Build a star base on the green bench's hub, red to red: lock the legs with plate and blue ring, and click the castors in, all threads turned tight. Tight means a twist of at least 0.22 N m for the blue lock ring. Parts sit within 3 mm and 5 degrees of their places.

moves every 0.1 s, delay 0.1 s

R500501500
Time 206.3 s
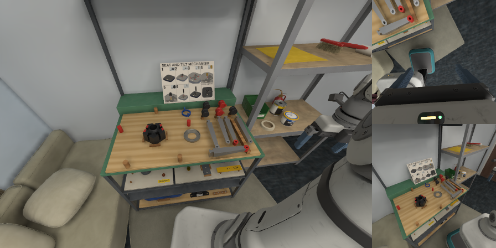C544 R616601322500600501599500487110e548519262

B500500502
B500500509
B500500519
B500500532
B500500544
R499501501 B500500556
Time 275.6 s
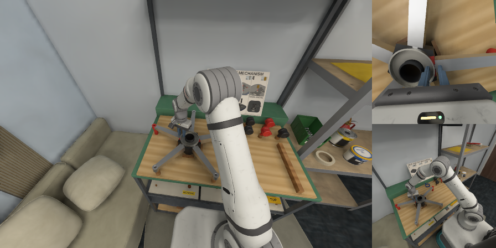C544 R496663390500600500412501547020e521546323

R500489500
R500483500
R500482500
R500487500
hold
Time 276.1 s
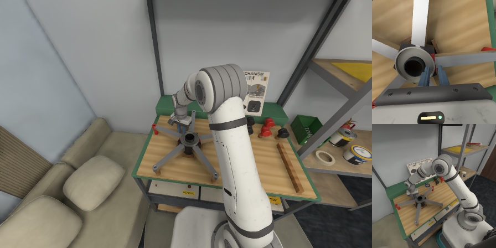C544 R496656390500600500412500547020e522544321

hold
hold
hold
R509500503500500500540
R519500508500502500540
R531499515500503500540
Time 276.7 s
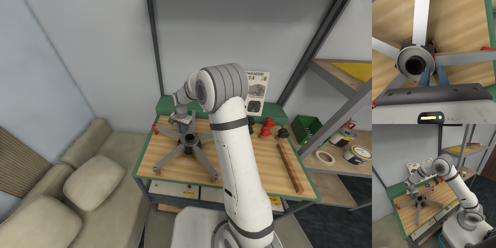C544 R497655391501600500411501547020e523543320

R540499520500504500540
R548499523500505500540
R552498525501505500540
R553498526501505500536
R553498526500506500500
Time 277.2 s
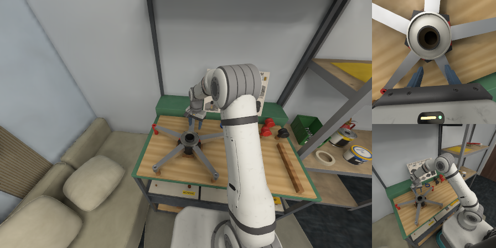C544 R519654402500600500415500553059e533545325

R553499525500506500500
R554498525501505500500
R554498525500505500500
R553498526500505499500
R552499526501505499500
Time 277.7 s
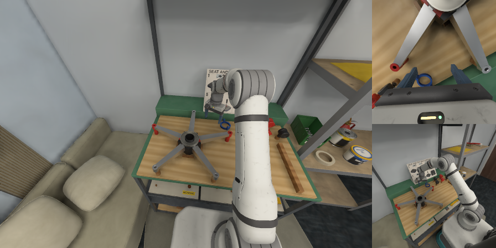C544 R548652416499600500421500562086e547552333

R551501525501505500500
R545510521500505500500
R535519517500504500500
R519522510
R508520504
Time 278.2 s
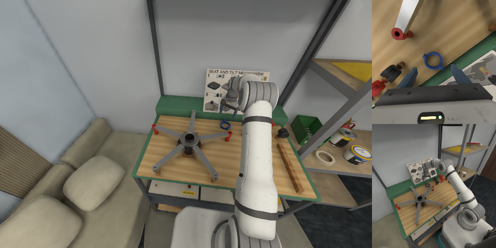C544 R573656428499600500427500568086e559565342

R501512501
R500505500
hold
hold
hold
R499509500
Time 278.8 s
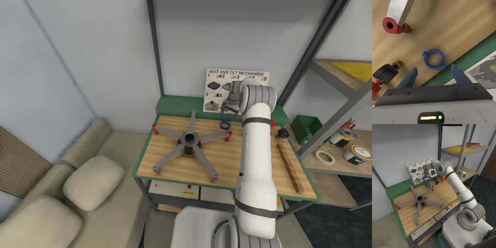C544 R575661429500600500427499569086e560568344

R499518500
R499525500
R499527500
R499527500
R500527500
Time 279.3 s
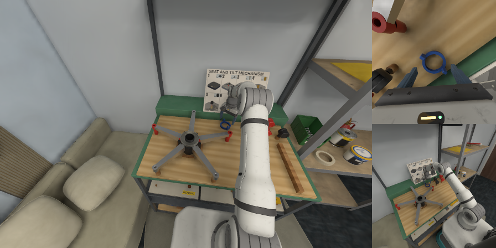C544 R575670429500600500427499569086e560573346

R500524500
R500519500
R500511500
hold
R500501499
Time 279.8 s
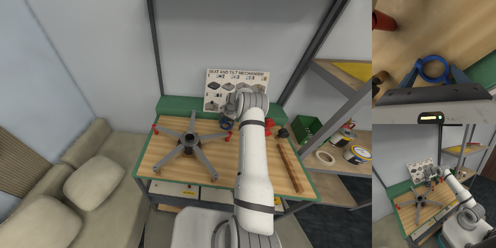C544 R575681429500600500427500569086e561578349

hold
R500501500500499500460
R500501500500499500460
R500501500500500500460
R500501500500500500460
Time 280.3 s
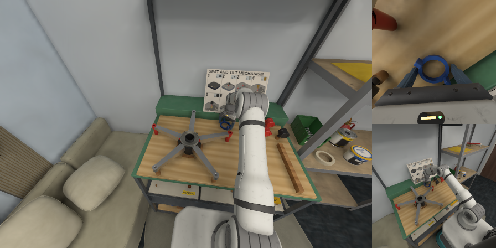C544 R575681429500600500427499568084e561578349

R500501500500500500460
R500501499500500500490
R500499499500500500490
R500490500500500500490
R500478500
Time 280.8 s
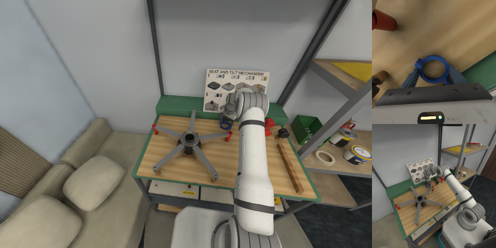C544 R575681429500600500427499568075e561578349

R499464499
R496454496
R483455488
R469462479
R457476471
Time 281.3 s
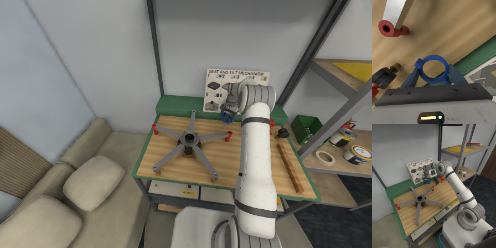C544 R572662427500600501427499568075e558566343

R451487466
R448495464
R447496464
R447497464
R447497464
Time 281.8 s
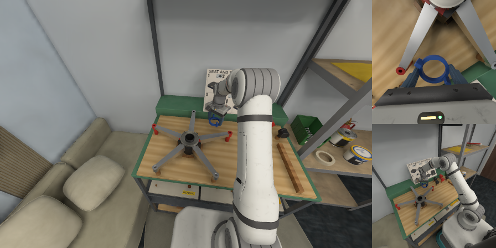C544 R546654409500600501427499568075e545548329

R447497464
R448497464
R451498466
R456500470
R468505479
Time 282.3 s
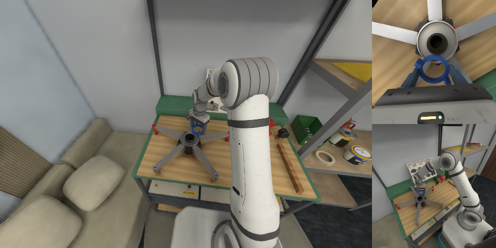C544 R518652390500600501427500568075e533538317

R481509487
R492511495
R498510499
R500507500
hold
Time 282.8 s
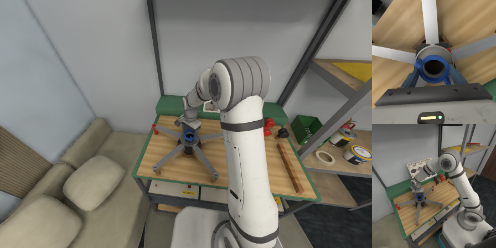C544 R508656383500600500427500568075e528538315

hold
hold
hold
R500503500
R500506500
R500508500
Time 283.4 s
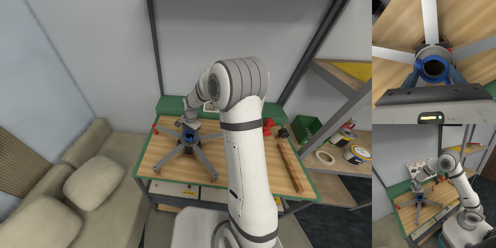C544 R508657383500600500427499568075e528538316

R500508500
R500508500
R500508500500501500500
R500506500500508500500
R500503499500517500500
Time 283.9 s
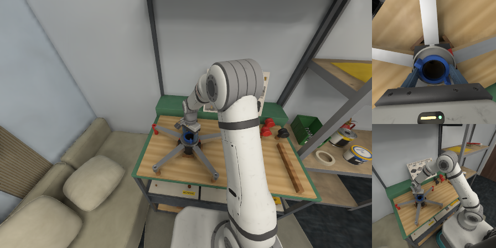C544 R508660383499600500428500570075e528540318

R500502500500528500500
R500502500500537500500
R500502500500545500500
R500502500500550500500
R500502500500552500500
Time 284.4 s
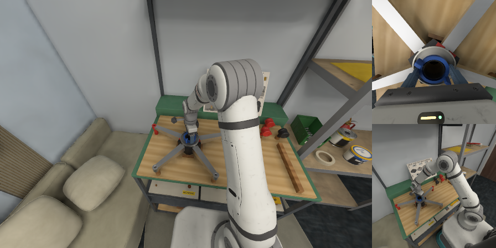C544 R508661384499600500485500599075e528540318

R500502500500553500500
R500502500500553500500
R500502500500552500500
R500502500500552500500
R500502500500553500500
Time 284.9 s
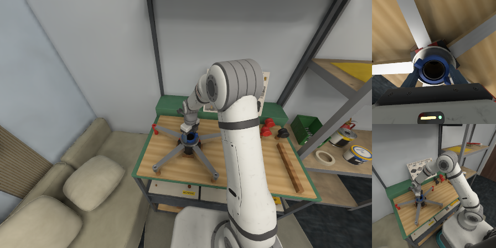C544 R508661384499600500573500568075e528540318

R500502500500553500500
R500502500500550500500
R500502500500542500500
R500502500500531500500
R500502500500517500500
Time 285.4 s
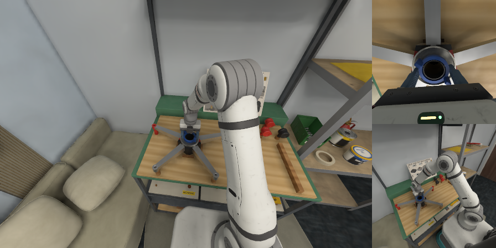C544 R508661384499600501599501487075e528540318

R500502500500506500500
hold
hold
hold
R500502500500500500510
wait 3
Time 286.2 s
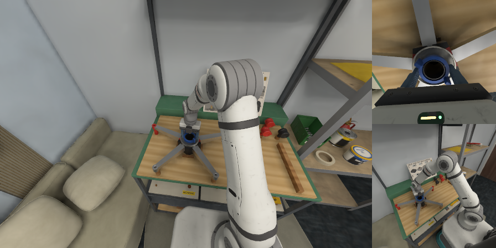C544 R508661384499600501597501477077e528540318

hold
hold
R500498500
R500494500
R500492500
R500493500
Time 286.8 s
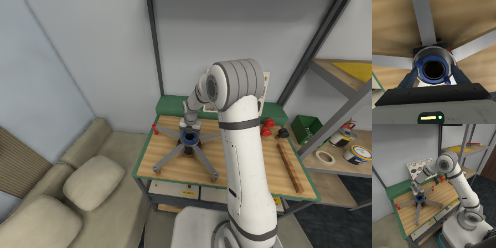C544 R508660384499600501597501477085e528540317

R500496500
hold
R500500500
hold
hold
R504501499500500500460
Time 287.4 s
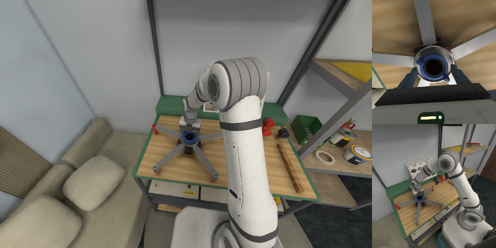C544 R508657384499600501597501477085e528539316

R507501498500500500460
R512501497500500500460
R516501496500500500460
R518501495500500500460
R517501495500500500460
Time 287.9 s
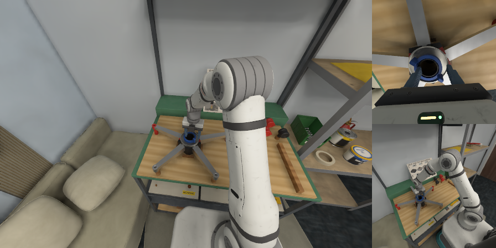C544 R513657382499600501597501477060e531538315

R513501496500500500460
R509501497500499500460
R504501497
R500501496
R498501496
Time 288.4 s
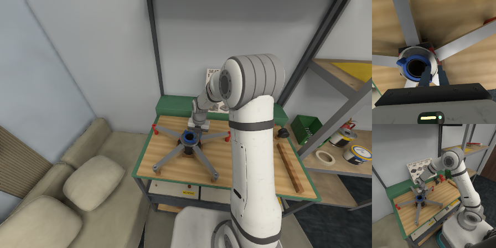C544 R519657380499600501598501478015e533536314

R498501496500499500500
R498501495500498500500
R496501493500498500500
R490501488500497500500
R483501483500495500500
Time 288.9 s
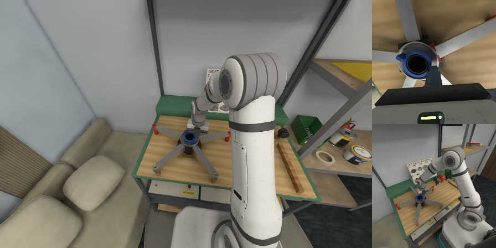C544 R518657378499600501598501480000e533535312

R472501485500493499500
R464501492500492500500
R462502507499492500500
R467502521499492500500
R478502533500491500500
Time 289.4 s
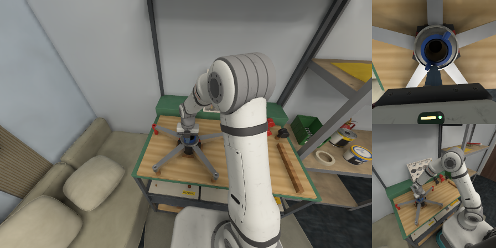C544 R503657374500600501600500493000e526536311

R491501539500491501500
R507501539500492501500
R521502535500492500500
R533502523501491500500
R539501509501491500500
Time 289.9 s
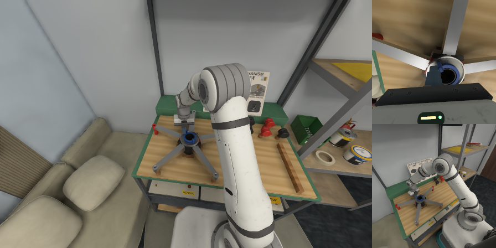C544 R501658392500600500600500509000e524544322

R539500493501492500500
R534501479500492500500
R523502468500491500500
R511502461500491500500
R495501460500492499500
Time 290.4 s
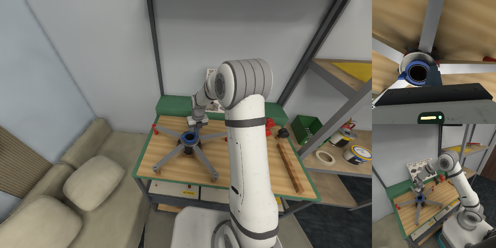C544 R519658387499600501597501525000e533539318

R481501464500492499500
R468501476499491500500
R461501489499491500500
R461501505500492500500
R464501519500492500500
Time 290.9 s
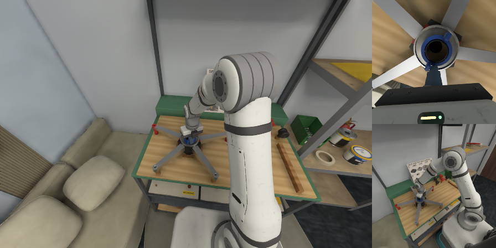C544 R508658372500600501592500540000e528535310

R475501531500491500500
R488501538500491501500
R505501540500492501500
R519501536500492500500
R530501525500491500500
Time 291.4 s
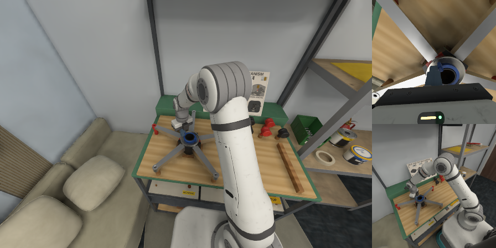C544 R498658388500600500584500554000e523543320

R537501513501491500500
R540500497501492500500
R536501482500492500500
R526501469500491500500
R514501462500491500500
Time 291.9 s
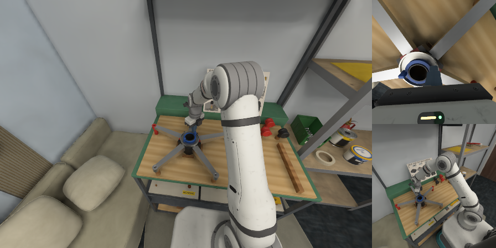C544 R516658392499600500574500567000e532542321

R497501460500492500500
R483501463500492500500
R470501473500491499500
R463500485500491499500
R461501502499492500500
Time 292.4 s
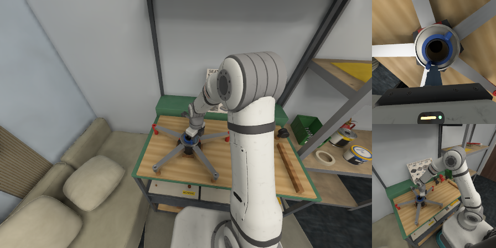C544 R513658373500600501563499578000e531534310

R464501516499492501500
R473501526500492501500
R484501528500493500500
R495501525500495500500
R502501518500497500500
